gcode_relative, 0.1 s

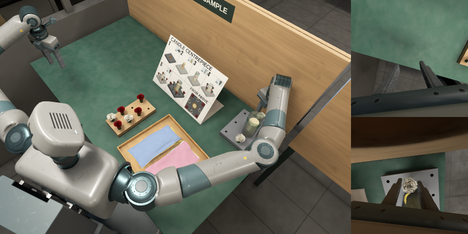R 688 -574 88, 0 0 -100, -65 -76 0, 46. L 487 472 239, 0 0 -100, 0 -100 0, 61. Base. Camera -76 -408 1078, 50 20 -84, 39 -92 1

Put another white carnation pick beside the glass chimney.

T1 G91 G1 X-0.4 Y0.0 Z-3.3 A0.0 B0.0 C0.0 S42.9
